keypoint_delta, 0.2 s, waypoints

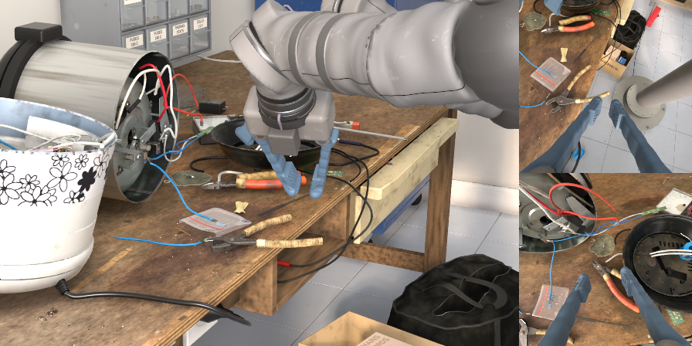R -2 373 1328, -55 79 28, 46 0 89, 53. L 60 371 1056, 17 81 56, 96 0 -29, 14. Camera 479, 0 32 95, 100 0 0

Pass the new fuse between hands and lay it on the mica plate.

R518487491497500495502499505 L500500500500501500500501500
